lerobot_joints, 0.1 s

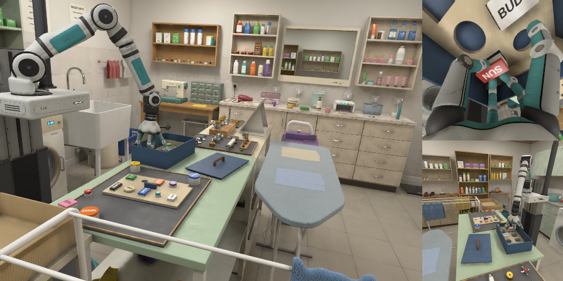R joints -46 47 107 -9 32 150, 403 328 60, -1 -13 -99, -10 -99 13, 29, tips 0 -23 146, 89 -29 145, 13 18 145, -13 18 146, -100 -32 140. Torso joints 835. Base. Camera 1086 -906 519, -27 92 -27, 95 30 7
{"j1.pos": -46.2, "j2.pos": 46.6, "j3.pos": 107.3, "j4.pos": -9.5, "j5.pos": 32.1, "j6.pos": 150.1, "grip.pos": 18, "thumb_x.pos": 0.0, "thumb_y.pos": -22.7, "thumb_z.pos": 145.5, "index_x.pos": 88.8, "index_y.pos": -28.9, "index_z.pos": 144.8, "middle_x.pos": 12.9, "middle_y.pos": 18.1, "middle_z.pos": 145.4, "ring_x.pos": -12.9, "ring_y.pos": 17.9, "ring_z.pos": 145.6, "little_x.pos": -99.9, "little_y.pos": -32.2, "little_z.pos": 140.1, "t1.pos": 835.2, "forward.pos": 0.0, "left.pos": 0.0, "turn_left.pos": 0.0}

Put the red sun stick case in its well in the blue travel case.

{"j1.pos": -46.3, "j2.pos": 46.6, "j3.pos": 107.3, "j4.pos": -9.5, "j5.pos": 32.1, "j6.pos": 150.1, "grip.pos": 9, "thumb_x.pos": 0.0, "thumb_y.pos": -9.0, "thumb_z.pos": 138.5, "index_x.pos": 88.8, "index_y.pos": -29.0, "index_z.pos": 144.7, "middle_x.pos": 10.5, "middle_y.pos": 7.4, "middle_z.pos": 140.9, "ring_x.pos": -10.8, "ring_y.pos": 7.0, "ring_z.pos": 141.4, "little_x.pos": -100.2, "little_y.pos": -32.3, "little_z.pos": 140.0, "t1.pos": 835.2, "forward.pos": 0.0, "left.pos": 0.0, "turn_left.pos": 0.0}
